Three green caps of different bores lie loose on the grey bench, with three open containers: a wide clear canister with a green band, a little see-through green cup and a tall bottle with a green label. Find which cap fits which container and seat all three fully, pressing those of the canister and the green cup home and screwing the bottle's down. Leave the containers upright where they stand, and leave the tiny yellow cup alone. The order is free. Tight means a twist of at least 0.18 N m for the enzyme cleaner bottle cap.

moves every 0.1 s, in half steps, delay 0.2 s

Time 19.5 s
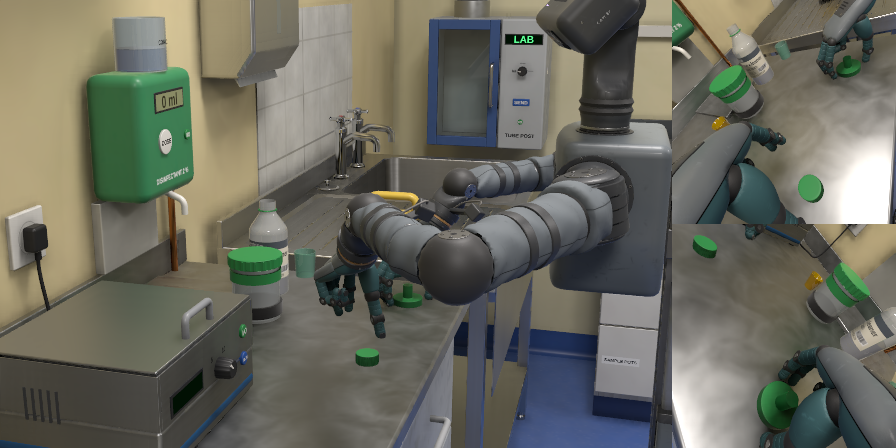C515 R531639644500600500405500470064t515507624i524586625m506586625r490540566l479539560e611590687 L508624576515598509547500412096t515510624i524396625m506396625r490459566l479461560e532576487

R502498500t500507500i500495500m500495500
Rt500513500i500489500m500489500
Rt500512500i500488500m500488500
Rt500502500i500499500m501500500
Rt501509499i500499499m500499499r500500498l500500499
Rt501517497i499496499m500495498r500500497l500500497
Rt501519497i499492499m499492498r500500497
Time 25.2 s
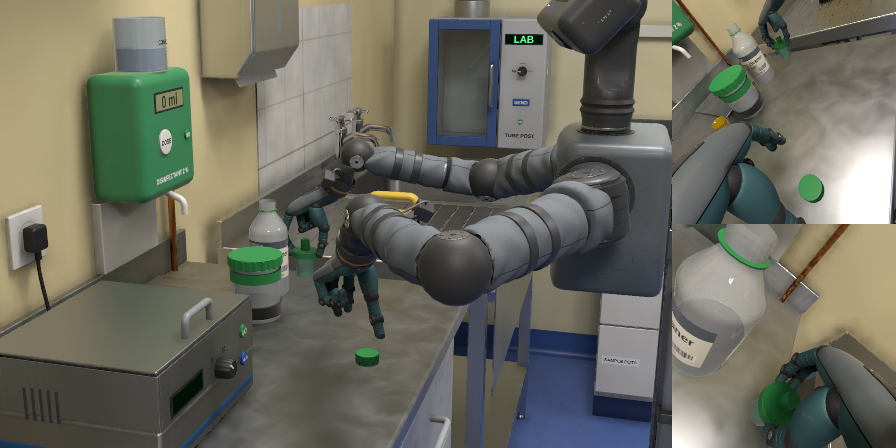C515 R483629686500600501407500538045t516517624i525576625m505577625r490543556l478542551e572592675 L507624576516598509547500412096t515510624i524396625m506396625r490459566l479461560e531576487

hold
hold
hold
hold
hold
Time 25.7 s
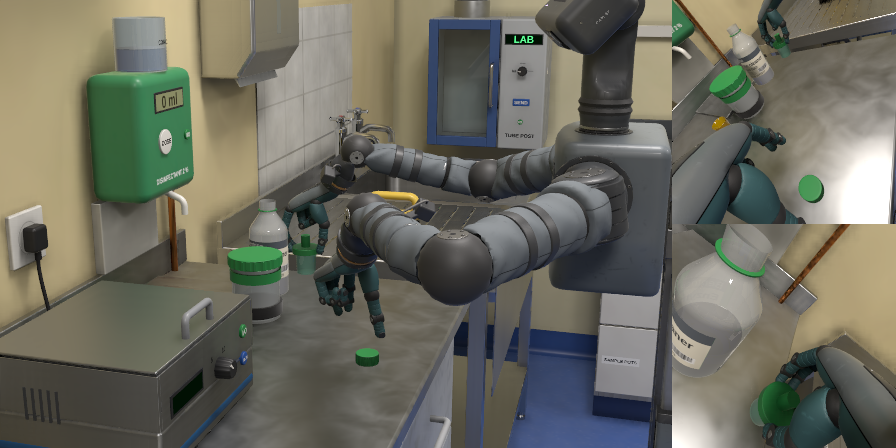C515 R483627686500600501407500538045t516517624i525576625m505577625r490543556l478542551e572592675 L508624576515598509547500412096t515510624i524396625m506396625r490459566l479461560e532576487

R502506498t502537488
R502512498
hold
hold
hold
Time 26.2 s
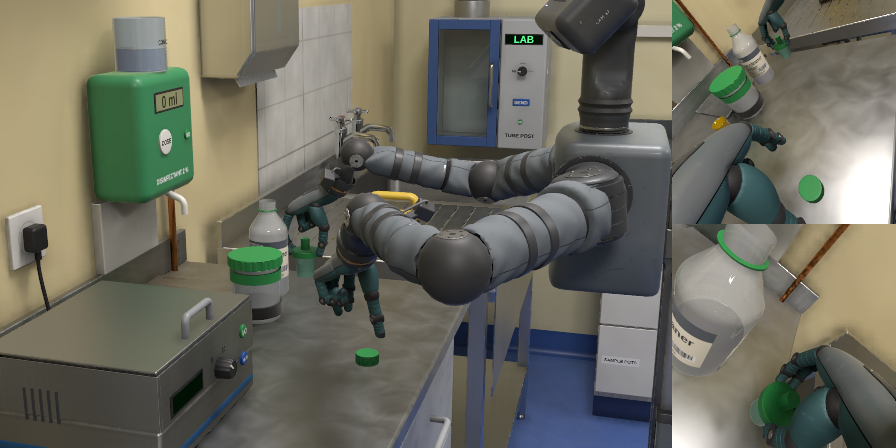C515 R483629686500600501407500538045t515517624i525576625m505578625r490543556l478542551e572593675 L508624576515598509547500412096t515510624i524396625m506396625r490459566l479461560e532576487

Li499500500m500501500
Li497500500m499515499
Lt500501500i494499500m498540487
Lt500502500i493499499m499553464
Lm501541454
